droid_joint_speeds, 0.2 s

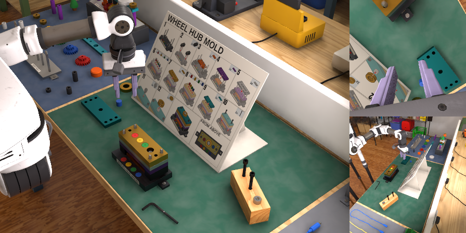R joints -86 95 80 111 81 98 92, 633 230 1016, -1 -1 -100, -88 47 1, 36. Torso joints 672. Base. Camera 56 -748 1861, 47 61 -64, 79 -61 0

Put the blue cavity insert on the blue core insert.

[0.02, -0.13, 0.18, -0.57, 0.26, -0.07, 1.12, 0.67, 0.000, 0.000, 0.000, 0.00]
